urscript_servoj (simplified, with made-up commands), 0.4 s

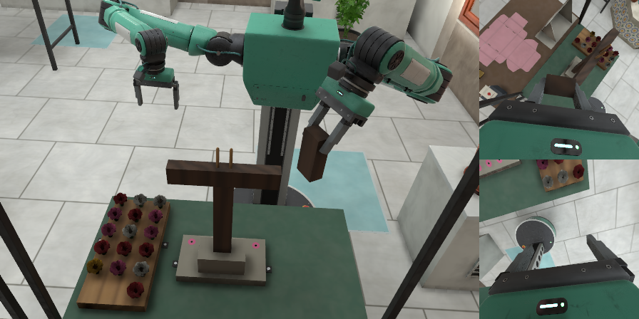R joints 12 102 6 131 -69 96 -139, 363 -413 1162, 0 0 -100, 0 -100 0, 110. L joints 109 18 -73 58 -80 89 -11, 745 59 1364, 28 -41 -87, -83 -56 0, 52. Torso joints 678. Base. Camera 1400 -43 1845, -76 -7 -65, -12 99 4
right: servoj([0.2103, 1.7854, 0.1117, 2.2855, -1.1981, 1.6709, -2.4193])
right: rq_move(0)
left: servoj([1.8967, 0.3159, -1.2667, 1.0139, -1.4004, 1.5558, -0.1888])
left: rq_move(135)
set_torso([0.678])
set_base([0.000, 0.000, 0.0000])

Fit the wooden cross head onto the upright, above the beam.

right: servoj([0.2094, 1.7861, 0.1126, 2.2857, -1.1975, 1.6701, -2.4190])
left: servoj([1.9759, 0.2166, -1.3357, 1.0324, -1.4986, 1.5216, 0.2192])
left: rq_move(158)
